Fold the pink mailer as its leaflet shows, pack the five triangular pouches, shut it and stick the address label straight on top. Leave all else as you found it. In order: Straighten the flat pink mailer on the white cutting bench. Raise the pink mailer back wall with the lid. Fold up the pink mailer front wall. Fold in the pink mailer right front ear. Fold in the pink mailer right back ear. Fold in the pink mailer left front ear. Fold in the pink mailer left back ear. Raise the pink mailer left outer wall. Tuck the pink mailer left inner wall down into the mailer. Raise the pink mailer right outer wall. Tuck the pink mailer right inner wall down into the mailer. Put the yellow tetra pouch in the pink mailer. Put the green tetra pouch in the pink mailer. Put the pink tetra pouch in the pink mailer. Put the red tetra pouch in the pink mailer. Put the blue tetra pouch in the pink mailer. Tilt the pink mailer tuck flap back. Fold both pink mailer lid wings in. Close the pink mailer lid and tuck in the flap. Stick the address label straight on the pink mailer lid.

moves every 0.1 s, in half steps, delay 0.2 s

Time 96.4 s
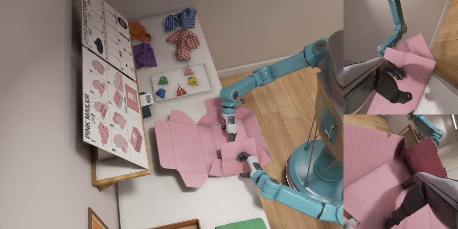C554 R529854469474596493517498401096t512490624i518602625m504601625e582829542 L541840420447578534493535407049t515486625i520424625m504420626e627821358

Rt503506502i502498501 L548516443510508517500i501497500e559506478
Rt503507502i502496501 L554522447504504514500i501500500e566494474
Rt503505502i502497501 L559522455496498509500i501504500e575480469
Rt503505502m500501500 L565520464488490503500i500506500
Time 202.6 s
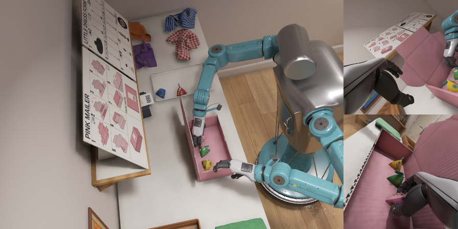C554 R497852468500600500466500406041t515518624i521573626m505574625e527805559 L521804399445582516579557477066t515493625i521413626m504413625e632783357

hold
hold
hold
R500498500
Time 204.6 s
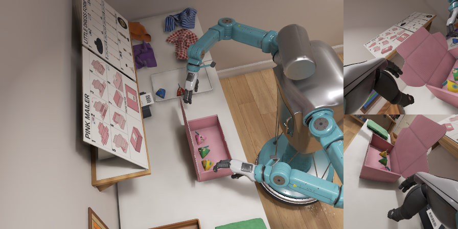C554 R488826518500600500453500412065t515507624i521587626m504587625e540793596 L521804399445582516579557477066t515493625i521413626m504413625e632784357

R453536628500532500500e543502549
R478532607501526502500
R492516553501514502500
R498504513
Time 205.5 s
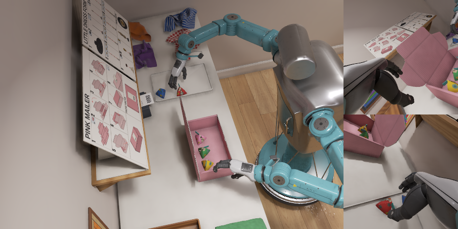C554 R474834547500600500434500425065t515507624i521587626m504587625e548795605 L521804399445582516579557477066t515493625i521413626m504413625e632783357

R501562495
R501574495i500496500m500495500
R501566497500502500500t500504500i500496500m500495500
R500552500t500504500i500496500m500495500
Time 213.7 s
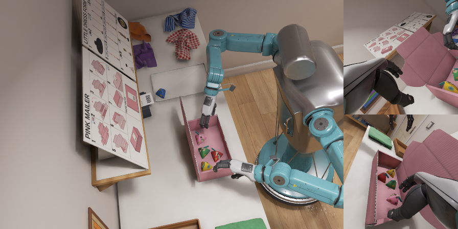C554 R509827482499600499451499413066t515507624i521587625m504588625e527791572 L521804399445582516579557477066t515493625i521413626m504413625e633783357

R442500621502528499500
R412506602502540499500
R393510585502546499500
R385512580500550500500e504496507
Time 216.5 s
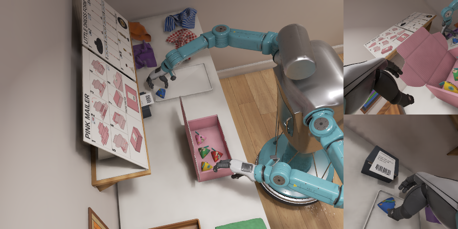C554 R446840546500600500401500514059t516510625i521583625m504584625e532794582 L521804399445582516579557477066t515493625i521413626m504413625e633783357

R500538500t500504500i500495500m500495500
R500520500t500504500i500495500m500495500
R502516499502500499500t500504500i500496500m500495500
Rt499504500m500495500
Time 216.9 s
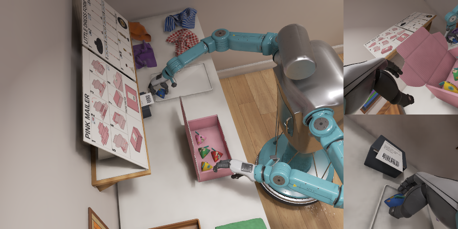C554 R445851546499600499401500515049t516514624i521577625m504578625e532799582 L521804399445582516579557477066t515493625i521413626m504413625e632783357

R504514500t499504500i500496500m500495500
Rt500504500m500495500
Rt500505500m500495500
Rt500499500m501500500
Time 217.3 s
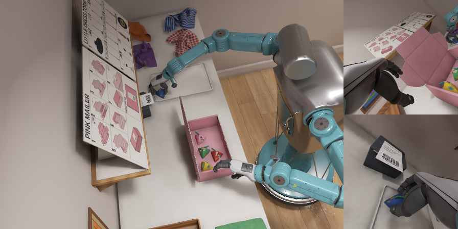C554 R445851546498600500401498515040t515519625i521576625m504572625e532800582 L521804399445582516579557477066t515493625i521413626m504413625e632783357

Rt500499500m500501500
hold
Rt500502499i500500501m500499499
R504506500t500506499i500497500m500497499
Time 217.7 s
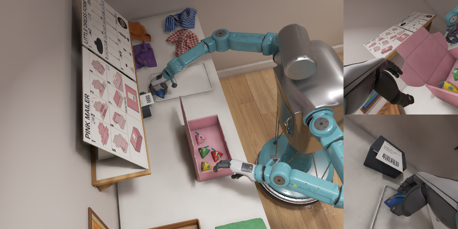C554 R445851546498600500401498515039t515519625i521576625m504571626e532800582 L521804399445582516579557477066t515493625i521413626m504413625e632783357

R504496500t500508499i500496500
R503474501
R500446500m500497500
R500422500t500505499i500497499e496460500
R500416500m500496499
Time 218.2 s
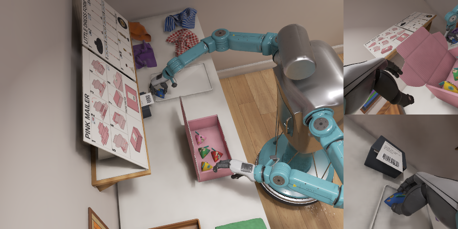C554 R446849546499600500401499515032t515524624i521574625m504569625e532799582 L521804399445582516579557477066t515493625i521413626m504413625e632783357

R501444502
Rt500503500i500498500
Rt500502500i500499501
R499500498
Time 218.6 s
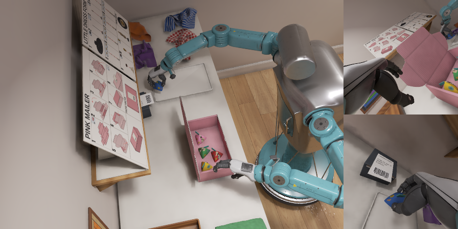C554 R446834546500600500401500515030t515525624i521572625m504568625e532792582 L521804399445582516579557477066t515493625i521413626m504413625e632783357

Rt500504500i500498500
R524496481500486500500t500504499m501497500
R566488454500460500500
R597482433500442500500t500505499i500498499
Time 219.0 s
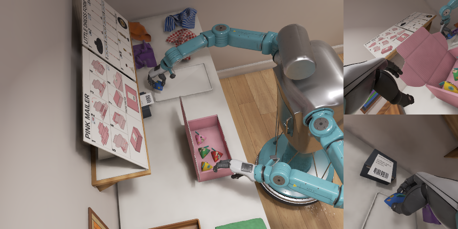C554 R446834546500600500401500515030t515525624i521572626m504567625e532792582 L521804399445582516579557477066t515493625i521413626m504413625e632783357

R606480425500434500500i500497499m500497499
R608482424499434498500t500506499e521492534
R610482423499434498500m500496499
R611482424499438498500
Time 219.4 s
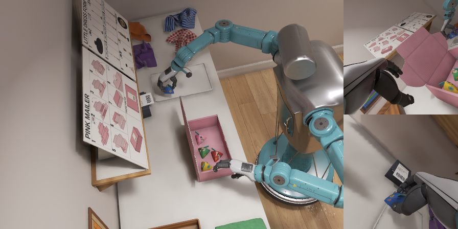C554 R463830533499600500402499478029t515525624i521571625m504567625e537792591 L521804399445582516579557477066t515493625i521413626m504413625e632783357

R614486425501442497500
R614488425501446497500t500506499
R613490423499448498500
R593492410499454498500e476494463
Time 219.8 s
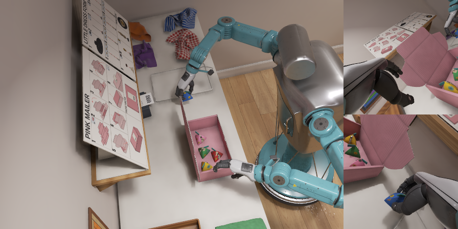C554 R486827517499600500422499438028t515526624i521571625m504566626e539791595 L521804399445582516579557477066t515493625i521413626m504413625e632783357

R561496387501464497500e456492426
R537500371501472497500t500504499e448496398
R529502366499476498500t500503499e454500388
R528500367497476499500t500504499e463498384
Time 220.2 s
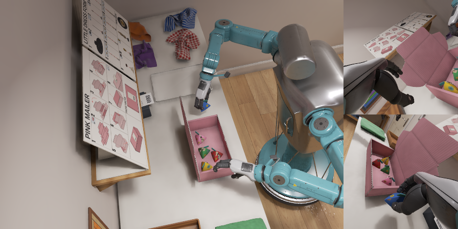C554 R505825497499600500446500416027t516527624i521571625m504566626e534790587 L521804399445582516579557477066t515493625i521413626m504413625e632783357

R528500367498476501500t500505499e473496381
R522526396498480501500t500506499m500496498
R510568447
R500598488
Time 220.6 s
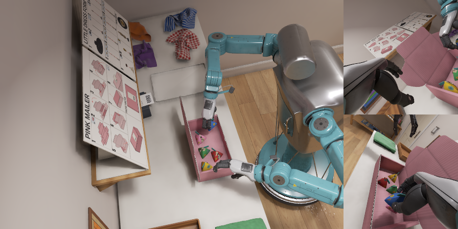C554 R510825469500600501462501407027t516526624i521571625m504566625e525790562 L521804399445582516579557477066t515493625i521413626m504413625e632783357

R498600504i499498500
R499582503t500503499i499499500m500497499
R500560500
R500540500500500500500i500499500
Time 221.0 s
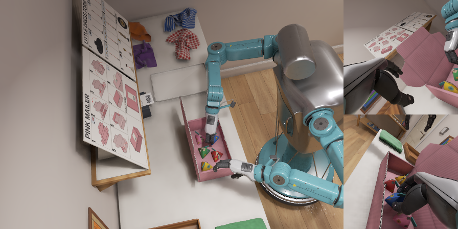C554 R511842462500600500466500406026t516527624i521571625m504565625e525800557 L521804399445582516579557477066t515493625i521413626m504413625e632783357

R500522500
R501516502t499506499m501498500
Ri500498500e500496500
Rt499509499
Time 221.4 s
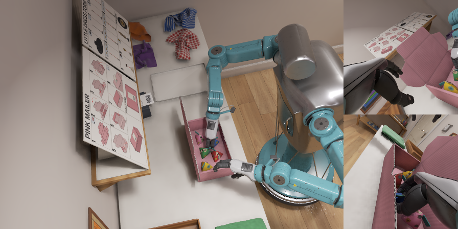C554 R512851462500600499466499406029t516524624i521571625m503565624e526805557 L521804399445582516579557477066t515493625i521413626m504413625e632783357

hold
hold
Rt499507499m500498499
Rt500502500i500499500m500499500
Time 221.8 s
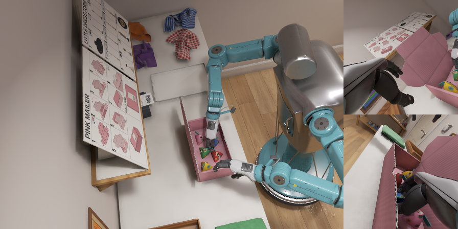C554 R512851462499600499466499406030t516523625i521571625m504565625e526804557 L521804399445582516579557477066t515493625i521413626m504413625e632783357

Rt500499500i500501500m500501500
Rt500499500i500502500
Rt500498500i500502500m500502500
Rt500498500i500503500m500503500
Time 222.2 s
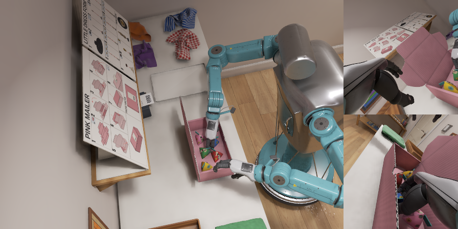C554 R512851462500600499466499406032t516522625i521572625m504566625e526804557 L521804399445582516579557477066t515493625i521413626m504413625e632783357

Rt500495499i500506500m500508500
Rt500493499i500510500m501514500
Rt500495500i499510500
Ri499504500m500505500
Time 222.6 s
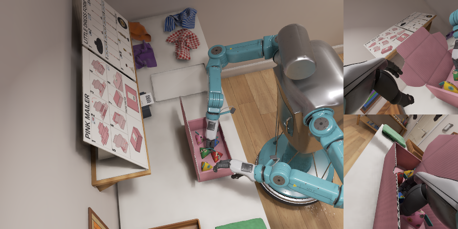C554 R512852462500600500466500406039t516519625i522576625m504570625e526804557 L521804399445582516579557477066t515493625i521413626m504413625e632783357

Ri500498500
R499496498i500495500
R500486500m500499500
R500458500
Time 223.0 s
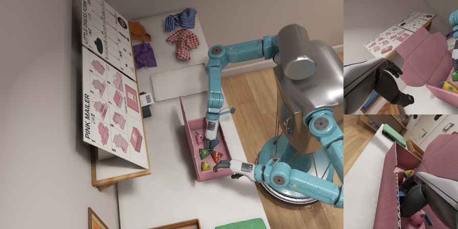C554 R512852462500600500466500406053t516514625i521583625m504580625e526804557 L521804399445582516579557477066t515493625i521413626m504413625e632783357

R500430500
R500404500
R500390500
R499382503500502500500e495432496
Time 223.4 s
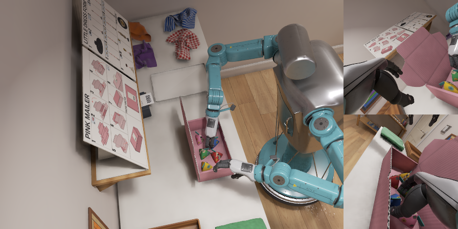C554 R512844462500600500466500406051t516514625i521579625m504580625e526800557 L521804399445582516579557477066t515493625i521413626m504413625e632783357

R498386508497508502500
R495412526487524505500
R490442546477540509500
R487456557472550512500
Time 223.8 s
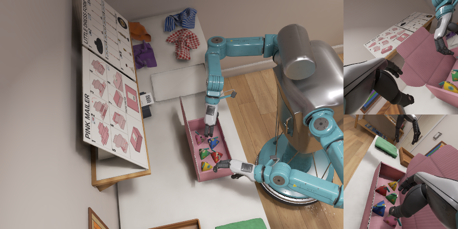C554 R511820463499600499464498407051t516514625i521579625m504580625e525787557 L521804399445582516579557477066t515493625i521413626m504413625e632783357

R487458557472552515500
R488458554472552515500
R488460554472550512500
R486460555472550512500
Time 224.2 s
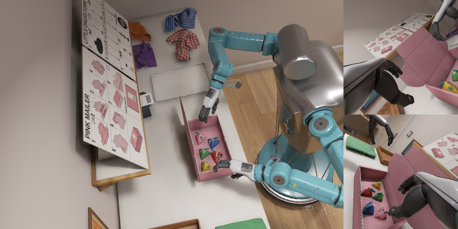C554 R509808473487598482437478426051t516514625i521579625m504580625e527785571 L521804399445582516579557477066t515493625i521413626m504413625e632783357

R488460554472552512500
R487460552470552513500e506492515
R488464547473548514500
R492478530484530508500
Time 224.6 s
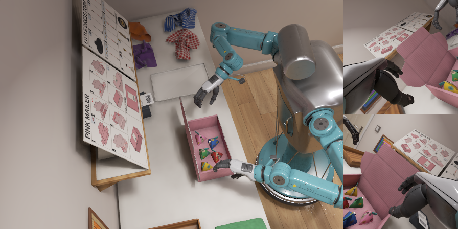C554 R505799484469590471418459461051t516514625i521579625m504580625e530785579 L521804399445582516579557477066t515493625i521413626m504413625e632783357

R497492511
hold
hold
B497503500
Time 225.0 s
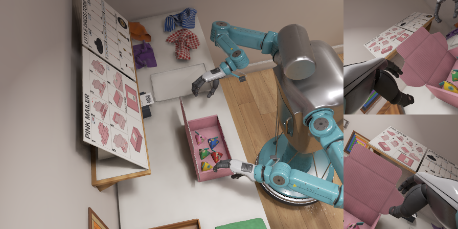C554 R503794491456584467415450486051t516514625i521579625m504580625e531784580 L521804399445582516579557477066t515493625i521413626m504413625e632783357

B487510501
B475519502
B465527503
B461530504
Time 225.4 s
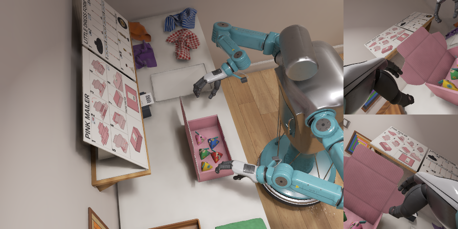C554 R507794489457584468414450486051t516514625i521579625m504580625e533784578 L524804396445582516579557477066t515493625i521413626m504413625e635783356

B462529504
B470523503
B481515501
hold
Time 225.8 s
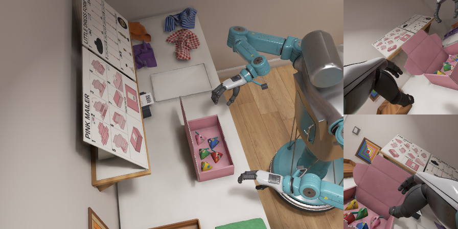C554 R527794477457584467415450484051t516514625i521579625m504580625e550784567 L545804385445582515579557478066t515493625i521413626m504413625e655783346

hold
hold
hold
hold
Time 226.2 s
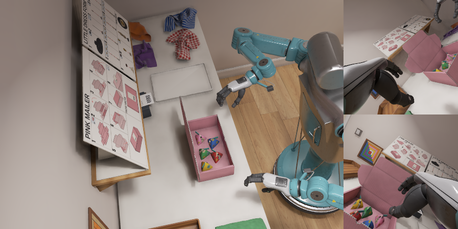C554 R529794475457584467415450485051t516514625i521579625m504580625e556784564 L548804383445582515579557478066t515493625i521413626m504413625e661783343

hold
R470476481t500501500i500499500m500499500 L480514521485522498500m500501500
R440450459t500505500i500495500m500495500 L463528543469544495500t500494500i500506500m500507500
R427440448 L454536551464554494500t500489500i500511500m500512500
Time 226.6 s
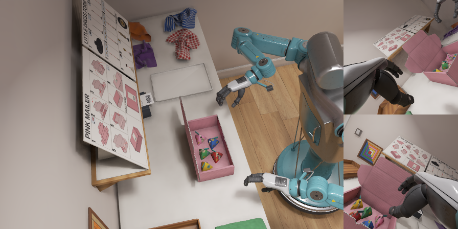C554 R529794475457584467415450484051t516514625i521579625m504580625e555784564 L548804383445582515579557476066t515493625i521413626m504413625e660783343

R428440450t499505500i500495500m500495500 L455532553462556495500t500489500i500511500m500512500
R429438452t499505500i500496500m500496500e493464449 L458530555462556495500t500490500i500506500m500505500
R427438453t500502499i500499500m500499500 L458532555462556495500t500497500i500506500m500504500
R427438453t500507499i500496500m500498500 L456534554462554495500t500497500i500504500
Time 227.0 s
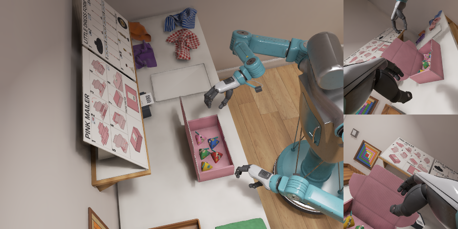C554 R514781464457584468414451484040t515519625i521574625m504574625e553779554 L539811394454588512563542434044t515483625i521423626m504425625e641793342

R427446453t500501500i500499500m500499500 L456532554463554497500e388514539
R425486456t500504499i500497499m500498499 L457534556465550495500t500491498i500506499m500504499
R427528464t500498500i500501500m500499500 L455540557467544496500t500499500i500500499m500501500
R453534479i500501500 L449558563480526498500i500499500
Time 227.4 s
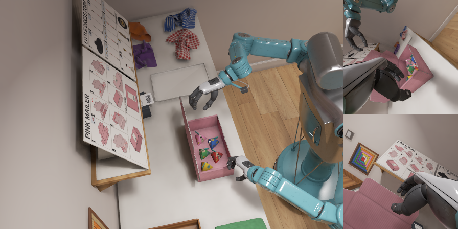C554 R498770454458585468414451484033t515524624i521571625m504572625e552772542 L530819406461592505531518407037t515479625i521428626m504427625e616800348

R483514494 L452568564
L471546541m500499500
L490516515501500502500
L498502501
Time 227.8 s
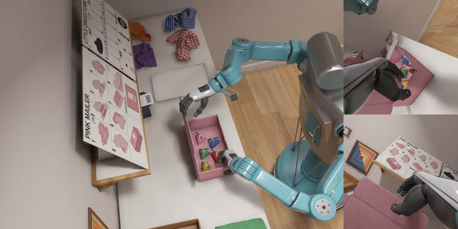C554 R490774451457584467415450484034t515522624i521571625m504571625e551775536 L521831419463593500515506401035t515478625i521428625m504428625e599804359

hold
hold
hold
R490520492t500502500i500498500m500497500 L502524499t500496500i500503500m500502500
R482536485t500504500i500496500m500495500 L502546499t500494500i500505500m500505500
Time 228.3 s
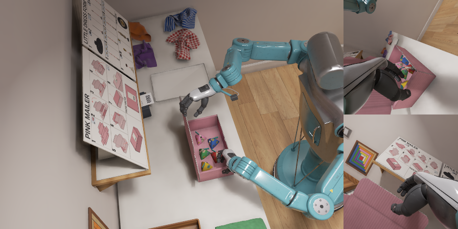C554 R490774451457584467415450484034t515522624i521571625m504571625e551775536 L520831419462592500515507401036t515479625i521428625m504428625e598805360

R484534484m500495500 L500554500t500494500i500505500
R492518491t500504500i500496500m500495500e500504496 L500544500t500495500i500505500m500505500
R496506498t500503500i500496500m500495500 L500526500t500495500i500505500m500505500
Rt500503500i500496500m500495500 L500512500t500495500i500505500m500505500
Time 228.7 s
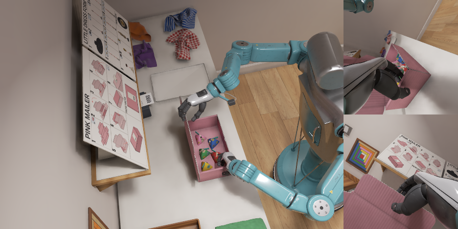C554 R487780449457584467415450484027t515525624i521568625m504567625e550778534 L520839419462593500515507401027t516473625i521432625m504432625e599808360

Rt500503500i500496500m500495500 Lt499495500i500505500m500505500
R503500501499500503500t500504500i500496500m500495500 Lt499495500i500505500m500505500
R505502501498500508500t500504500i500496500m500495500 L500502500t500495500i500505500m500505500
R508502502498500515500t500504500i500496500m500495500 L500506500t500494500i500506500m500505500
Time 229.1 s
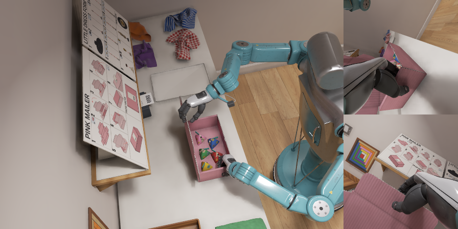C554 R487781448457584467415450484018t515529624i521563625m504561625e551777534 L520843419462592500515507401015t515468625i521438626m504438625e600810361

R511504503496500524500t500504500i500496500m500495500 Lt500499500i500506500m500505500
R515506502494500529500t500504500i500495500m500494500 Lt500497499i500502499m500501500
R518510503494500536500t500504500i500495500 Lt501489496i499506497m500502498
R524512504492500542500t500504500i500497500e499538526 Lt502481494i499509496m500503498
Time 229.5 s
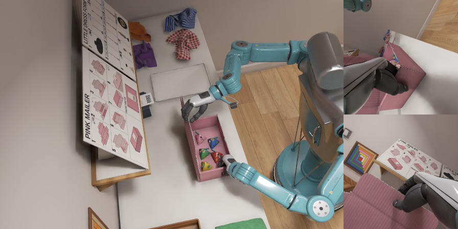C554 R488781449448578466421441486008t516533624i521559625m504555626e550780537 L520843419462592501515507401007t515465625i521443626m504443626e600810361

R531516505493500539500t500504499i500497499m500499499 Lt503478491i499513495m500506497
R534524506493500535500t501511496i499491496m500496497 Lt503479492
R531532505493500532500t501517493i499485493m500494496
R528540504495500531500t501516493i499484493m501493496
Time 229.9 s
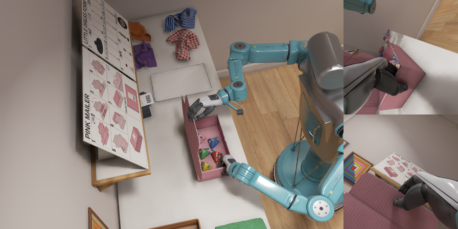C554 R493782450428559462441420489005t516536625i521559626m504552626e550788542 L520843419462592500515507401004t515463625i521444625m504443625e600810361

R524548504495500531500t501515494i499485494e505550509
R516556504494500529500t501513495m501492496e506550506
R508558502494500529500t500510496m500491495e507552500
R503562501496502528500t500507498i500486495m500489494e510552497
